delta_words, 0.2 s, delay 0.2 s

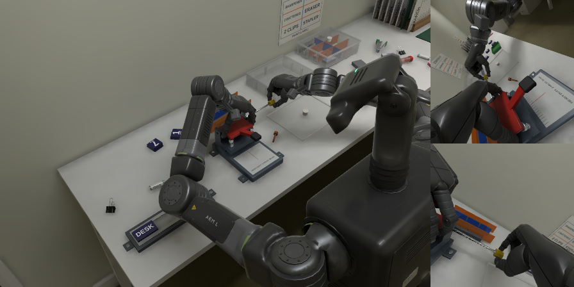R 157 786 1030, -30 93 20, -55 -34 76, 5, tips 15 32 124, 16 59 126, 7 45 62, -10 43 56, -22 42 50. L 35 781 896, -6 99 9, -83 0 -56, 86, tips 15 8 124, 23 -94 126, 6 -93 125, -10 -43 56, -22 -41 51. Base. Camera 869, -3 69 73, 100 5 0

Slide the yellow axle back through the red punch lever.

R left 1 near 1 tipaway 0 close 5t501510497i502492497m500500500r500499500l501500500 L right 0 tipaway 0 open 1t500501500i500499500m500499500r500501500l501501501 B500500500
